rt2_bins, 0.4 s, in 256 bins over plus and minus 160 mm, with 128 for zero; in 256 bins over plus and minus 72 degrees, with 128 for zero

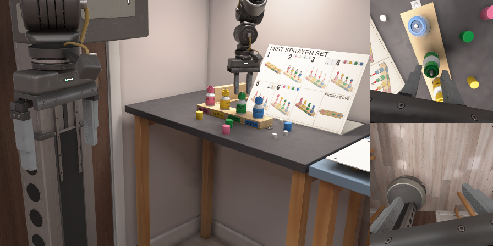R 432 -463 231, 0 0 -100, 0 -100 0, 110. L 297 538 117, 0 0 -100, -71 -71 0, 35. Base. Camera 880 -860 447, -49 82 -29, 86 51 1

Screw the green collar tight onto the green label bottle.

0 128 128 128 128 128 128 0 128 128 128 127 128 137 254 128 128 128
